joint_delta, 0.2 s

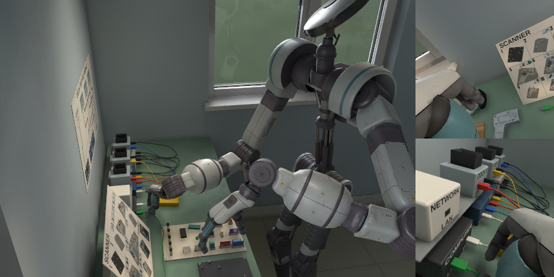R joints 23 10 -18 85 -30 -101 121, 659 -301 766, 33 -12 -94, -25 -97 3, 12, tips 24 36 133, 26 81 135, 9 54 92. L joints 42 57 -38 123 41 -81 48, 604 273 1052, 0 0 -100, -100 0 0, 119, tips 21 14 152, 30 -130 154, 6 -130 154. Torso joints 569. Base. Camera 1069 1058 1911, -40 -78 -49, -89 46 1

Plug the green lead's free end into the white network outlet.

R493501496522499492490503t500498500i500502500m500500500 L500501500501500500500500t500500500m500500500
